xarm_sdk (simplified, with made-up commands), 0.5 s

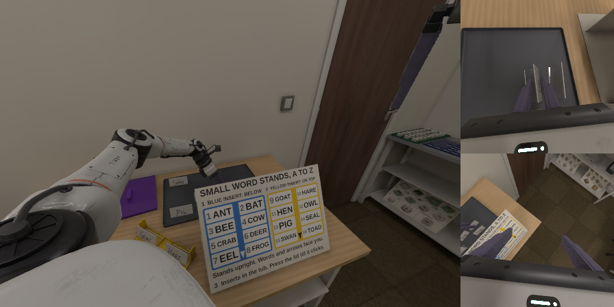R 562 35 521, 40 6 -91, 14 -99 0, 128. L 528 558 34, 40 -34 -85, -37 -91 19, 24. Base. Camera 129 68 587, 57 66 -50, 75 -66 0
right.set_servo_cartesian([561.6, 35.4, 520.9, 180.0, -24.1, 8.0])
right.set_gripper_position(850)
left.set_servo_cartesian([528.3, 557.8, 34.0, 167.6, -29.0, -16.1])
left.set_gripper_position(159)
base.move(0.0, 0.0, 0.0)

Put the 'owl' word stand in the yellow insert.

left.set_servo_cartesian([528.0, 558.3, 34.1, 167.6, -29.0, -16.1])
left.set_gripper_position(0)
base.move(-0.1, 0.0, 0.0)
